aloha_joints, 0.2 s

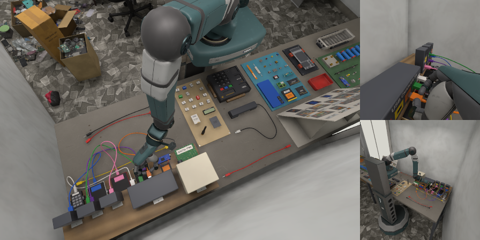R joints 54 61 118 -54 48, 405 -419 915, 61 -8 -79, -1 -100 9, 4, tips 20 33 107, 18 59 109, 6 45 63. Torso joints 801. Base. Camera 520 -355 1690, -33 18 -93, 40 92 3
[0.946, 1.068, 2.060, -0.940, 0.836, 0.04, 0.020, 0.033, 0.107, 0.018, 0.059, 0.109, 0.006, 0.045, 0.063, 0.801, 0.000, 0.000, 0.000]

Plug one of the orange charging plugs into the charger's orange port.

[0.941, 1.071, 2.052, -0.936, 0.840, 0.00, 0.020, 0.056, 0.091, 0.023, 0.037, 0.093, 0.006, 0.045, 0.064, 0.801, 0.000, 0.000, 0.000]
